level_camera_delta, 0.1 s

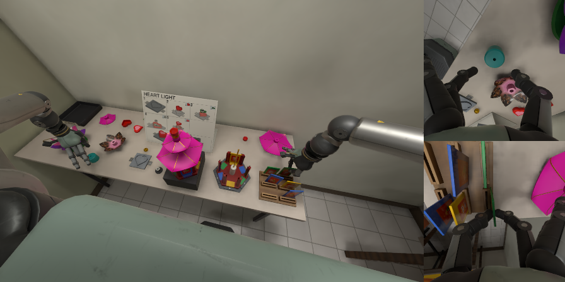R 374 616 294, 1 100 10, 12 -10 99, 0, tips 0 -10 144, 23 101 131, 0 7 146, -23 99 132. L -662 633 401, 1 100 -3, -42 3 91, 62, tips 0 41 145, 23 -103 129, 0 -39 147, -23 -103 129. Base. Head 13 53. Camera 1499, 0 81 59, 100 0 0

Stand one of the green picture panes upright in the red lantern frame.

R499490500t500514492i500494505m500479488r500493505 L500500500t500500500i500501500m500500500r500501500 B500500500
